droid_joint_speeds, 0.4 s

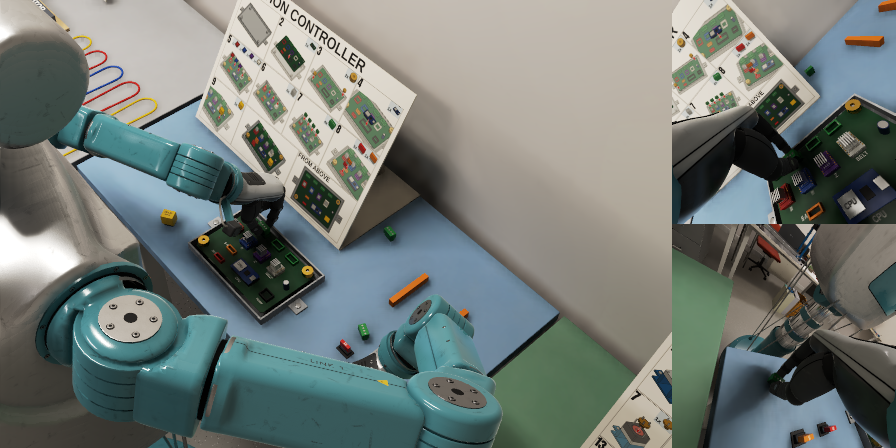R joints 80 53 -116 94 117 -66 -120, 315 -272 821, -1 1 -100, -83 56 2, 1, tips 15 35 124, 16 57 125, 7 45 62. L joints 39 26 -70 110 5 -87 71, 427 76 837, 0 2 -100, -100 -1 0, 1, tips 15 -35 124, 16 -56 126, 6 -45 63. Torso joints 351. Base. Camera -57 -648 1917, 42 47 -78, 76 -65 1

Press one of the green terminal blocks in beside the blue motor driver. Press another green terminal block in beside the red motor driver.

[0.00, 0.00, 0.00, -0.01, 0.00, 0.00, -0.01, 1.00, 0.000, 0.000, 0.000, 0.000, 0.000, 0.000, 0.000, 0.000, 0.000, -0.03, 0.00, -0.02, -0.05, -0.03, 0.05, 0.01, 1.00, 0.003, -0.021, -0.008, 0.006, 0.024, -0.013, 0.000, 0.000, 0.000, 0.000, 0.000, 0.000, 0.000]
